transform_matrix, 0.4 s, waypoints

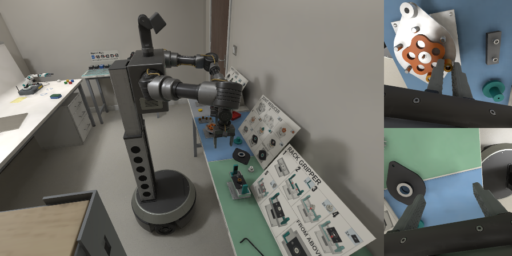R 421 -295 117, 0 0 -100, -100 -3 0, 81. L 459 -24 79, 0 0 -100, 93 -37 0, 15. Base. Camera 167 -1154 818, 8 83 -55, 99 -12 -4
right matrix: 0.025 -1.000 0.001 0.421 -1.000 -0.025 0.001 -0.295 -0.001 -0.001 -1.000 0.117; gripper: 0.081
left matrix: 0.369 0.930 -0.002 0.459 0.930 -0.369 0.003 -0.024 0.002 -0.003 -1.000 0.079; gripper: 0.015
base: 0.000 0.000 0.000

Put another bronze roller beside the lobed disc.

left matrix: 0.368 0.930 -0.002 0.460 0.930 -0.368 0.004 -0.025 0.003 -0.003 -1.000 0.072; gripper: 0.000
